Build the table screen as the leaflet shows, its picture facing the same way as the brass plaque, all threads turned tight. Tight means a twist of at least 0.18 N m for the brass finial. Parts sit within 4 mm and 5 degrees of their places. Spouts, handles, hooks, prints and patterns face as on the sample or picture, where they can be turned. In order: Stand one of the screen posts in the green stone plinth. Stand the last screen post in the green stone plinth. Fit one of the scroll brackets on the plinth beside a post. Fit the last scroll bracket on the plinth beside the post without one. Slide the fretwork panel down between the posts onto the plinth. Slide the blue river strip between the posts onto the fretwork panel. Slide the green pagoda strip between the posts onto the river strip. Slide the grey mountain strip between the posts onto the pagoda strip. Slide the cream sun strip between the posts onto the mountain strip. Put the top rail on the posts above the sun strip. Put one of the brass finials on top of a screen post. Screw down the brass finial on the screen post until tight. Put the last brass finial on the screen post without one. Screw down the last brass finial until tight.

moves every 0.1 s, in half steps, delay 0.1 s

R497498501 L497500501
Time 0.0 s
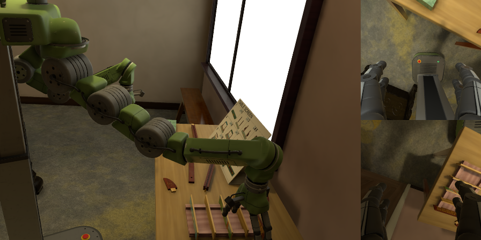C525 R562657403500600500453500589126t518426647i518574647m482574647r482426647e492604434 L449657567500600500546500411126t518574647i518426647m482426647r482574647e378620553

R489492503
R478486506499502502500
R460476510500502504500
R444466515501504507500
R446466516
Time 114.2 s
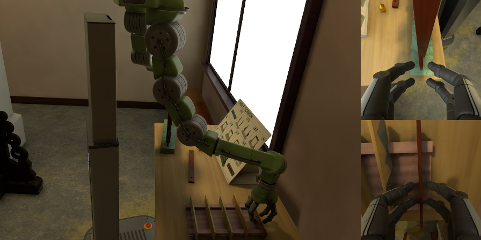C525 R595700460499600500600501508022t518481647i518519647m482519646r482481646e523620481 L505678667499585448400501502024t519520646i518480647m482480646r482520647e479602631

hold
hold
Rt500503500i500497500m500498500r500502500
Rt500505500i500494500m500496500r500504500
Rt500505500
Rt500505500i500494500m500496500r500504500
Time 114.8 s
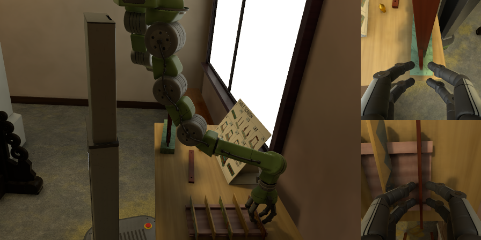C525 R595700460500600500600500508015t518484647i518515647m482516646r482483646e523620481 L504678667499585448400501502024t519520646i518480647m482480646r482520647e479602631

Rt500505500i500494499m500496500r500504500
Rt500505500i500494499m500496500r500504500
Rt500505500i500495500m500496500r500504500
Rt500501500i500501500m500496500r500504500
Rt500499500i500501500m500496501r500504501
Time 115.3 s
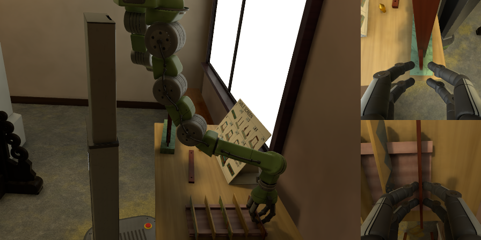C525 R595700460500600500600500508003t518490647i518510647m482511646r482489646e523620481 L504678667499585448400501502024t519520646i518480647m482480646r482520647e479602631

Rm500496500r500504500
Rt500504498i500495498m500496498r500503498
Rt500511496i500486494m500488494r500512494
Rt500516493i500478489m500479489r500521489
Rt500517492i500476487m500477487r500524487
hold
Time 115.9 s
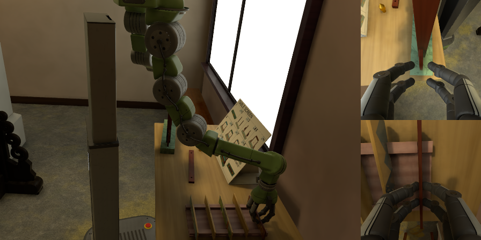C525 R595700460500600500600500508000t518492646i518508646m482508646r482492646e523620481 L504678667499585448400501502024t519520646i518480647m482480646r482520647e479602631

Rr500522488
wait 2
R499484497 L498484499
R498468499 L498470499
R498458504500498500500 L498462499
R496458511500492500500 L497466496
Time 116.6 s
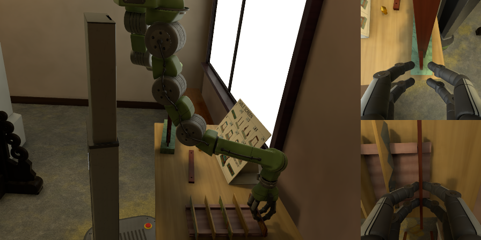C525 R595696460500600500600500508000t518492646i518508646m482508646r482492646e522620481 L505675668500586448400501502024t519520646i518480647m482480646r482520647e479601630

R498454533500480500500 L498478499
R497452560500468500500 L498490499
R494446579500458500500 L498498499
R490442586500450500500
R486442584502444501500
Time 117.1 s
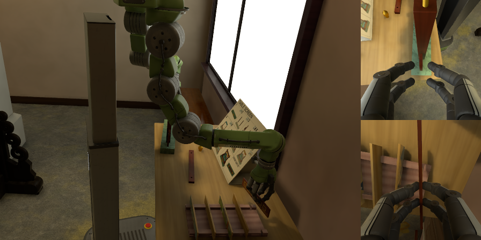C525 R594683473501600499594500534000t518492646i518508646m482508646r482492646e518621485 L504671667499585448400501502024t519520646i518480647m482480646r482520647e479599630

R483444582502440501500
R479444575502440501500
R477446572501440503500
R477448567501440503500
R473450565500440500500
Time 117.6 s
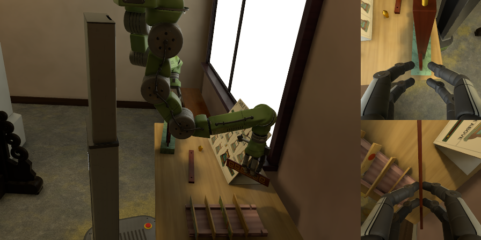C525 R589668494500600499564500577000t518492646i518508646m482508646r482492646e513619490 L504671667499585448400501502024t519520646i518480647m482480646r482520647e479599630

R472450564500440500500
R471450562501440503500
R470450559501440503500
R470452559502442501500
R469452561502442501500
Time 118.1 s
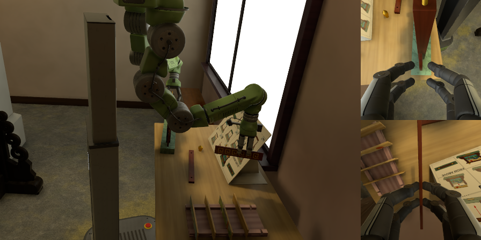C525 R582655511501600499514501599000t518492646i518508646m482508646r482492646e510615493 L504671668499585448400501502024t519520646i518480647m482480646r482520647e479599630

R470452563502440501500
R471452566499440502500
R472452569499440502500
R474452572502442501500
R477452579502442501500
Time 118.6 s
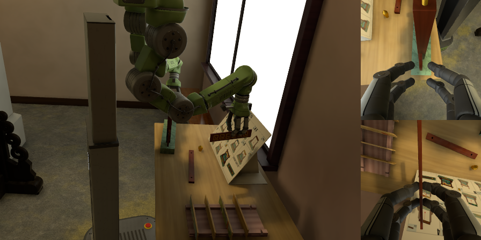C525 R574642529501600499461501592000t518492646i518508646m482508646r482492646e509606496 L504671668499585448400501502024t519520646i518480647m482480646r482520647e479599630

R480452583502442501500
R483452586502444501500
R486454588502448501500t500517491i500476487m500478489r500521489
R488456585500454500500
R491466566500468500500
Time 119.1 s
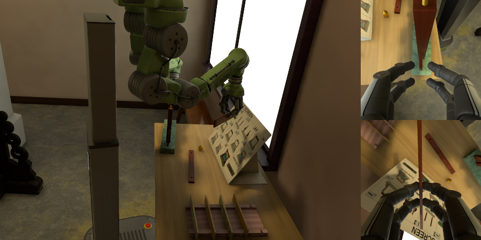C525 R570630552500600499422501562000t518492646i518508646m482508646r482492646e513595505 L504671668499585448400501502024t519520646i518480647m482480646r482520647e479599630

R493478542502480501500e509466521 Le502502501
R498490517e502480508
R499494502503498499500e502494501
hold
hold
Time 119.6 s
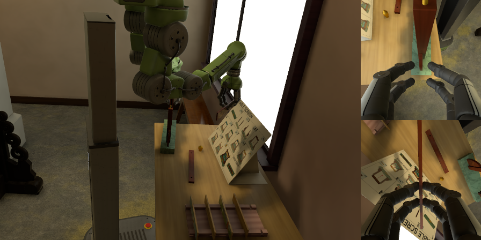C525 R569626560500600500414500551000t518492646i518508646m482508646r482492646e515589510 L504671668500585448400501502024t519520646i518480647m482480646r482520647e479599629

hold
hold
L498498499
L498498499
hold
hold
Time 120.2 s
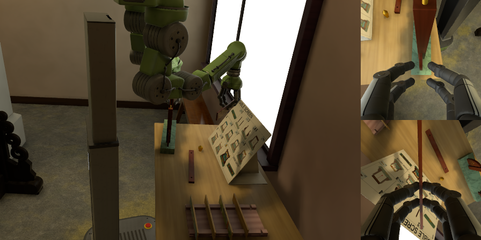C525 R569626560500600500414500551000t518492646i518508646m482508646r482492646e515589510 L504671668500585448400501502024t519520646i518480647m482480646r482520647e479599630

B500500501
B496502508
B490506520
B482510536
B475513550
B468515561
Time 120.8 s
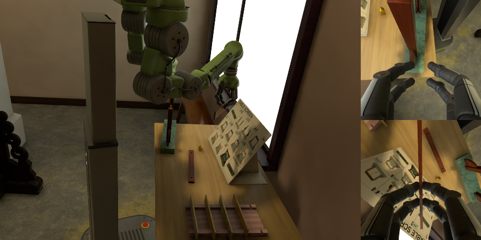C525 R564627566500600500412500547000t518492646i518508646m482508646r482492646e512589514 L494671670502586448400500497024t519520646i518480647m482480646r482520647e469599631

B464517569
B462518574
B461519576
B462518573
B465517569
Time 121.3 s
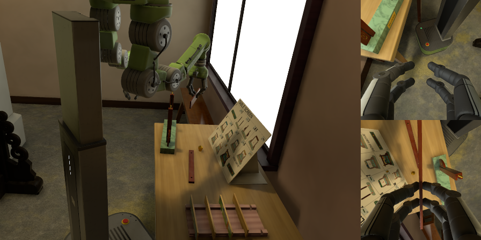C525 R529626593501600500403501523000t518492646i518508646m482508646r482492646e494589529 L435671676515585450404501472024t519520646i518480647m482480646r482520647e423599632

B470515561
B475512550
B482509536
B489505521
hold
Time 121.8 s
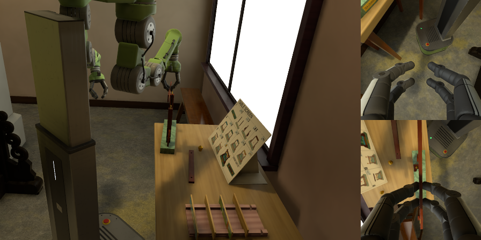C525 R498626607501600500400501503000t518492646i518508646m482508646r482492646e477589537 L389671670525585454412501453024t519520646i518480647m482480646r482520647e386599624

hold
hold
hold
Ri500476486m500479489r500520490
hold
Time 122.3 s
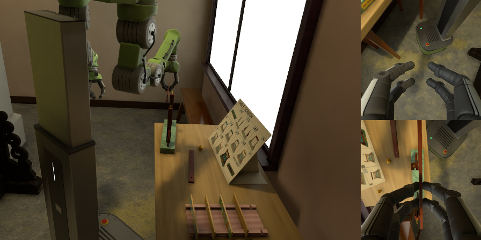C525 R498627608500600500400500502000t518492646i518508646m482508646r482492646e476589538 L388671669525586455412500452024t519520646i518480647m482480646r482520647e384599623

hold
hold
hold
hold
R503512499
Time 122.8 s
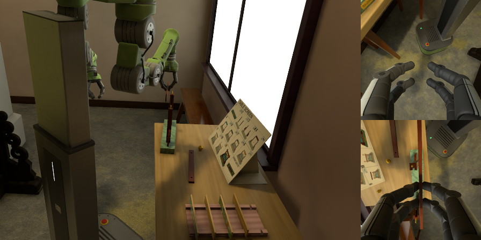C525 R497626608500600500400500502000t518492646i518508646m482508646r482492646e476589538 L387671669526585455412501452024t519520646i518480647m482480646r482520647e384599623

R503526499
R503532499499500502500e503516499
R504530497501500503500e503510499
R504518497
hold
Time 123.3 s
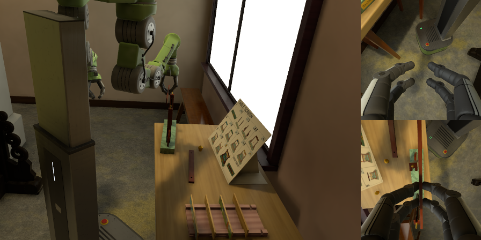C525 R498632608499600500400499502000t518492646i518508646m482508646r482492646e476592538 L387671669526585455412501452024t519520646i518480647m482480646r482520647e384599623

hold
hold
R498494512
R496490532
R506494560498500499500
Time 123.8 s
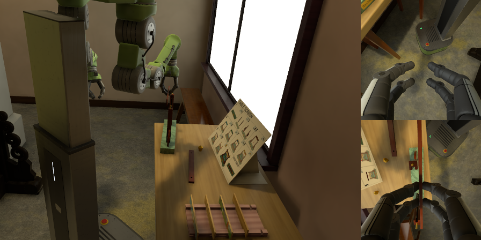C525 R498633610499600500400499502000t518492646i518508646m482508646r482492646e476592538 L387671669526585455412501452024t519520646i518480647m482480646r482520647e384599623

R519504579
R527518576501500498500
R526530557
R517532527
R508528507503498499500
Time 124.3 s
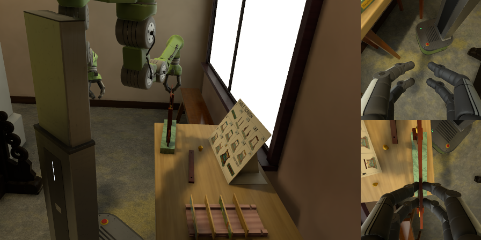C525 R503637628500600498400500502000t518492646i518508646m482508646r482492646e481590555 L387671669525585455412500452024t519520646i518480647m482480646r482520647e384599623

R503516495
R498504495501500498500
hold
R501500498t500518490
hold
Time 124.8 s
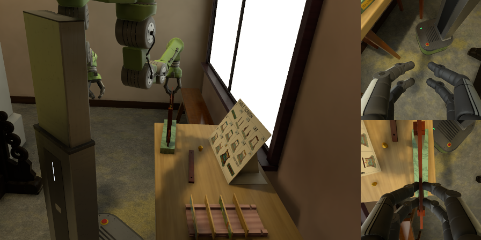C525 R503640628501600499400501501000t518492646i518508646m482508646r482492646e481592556 L387671669526585455412501452024t519520646i518480647m482480646r482520647e384599623

hold
hold
hold
hold
R500498496
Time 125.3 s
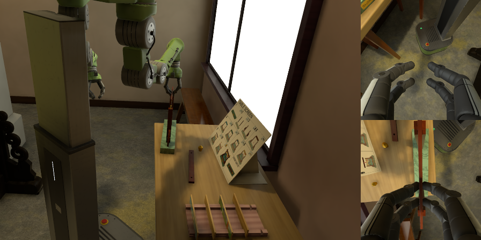C525 R503640628501600499400501501000t518493646i518508646m482508646r482492646e481592556 L387671669526585455412501452024t519520646i518480647m482480646r482520647e384599623

hold
hold
R501506498502500501500
R502516496
R500522496
R499520497
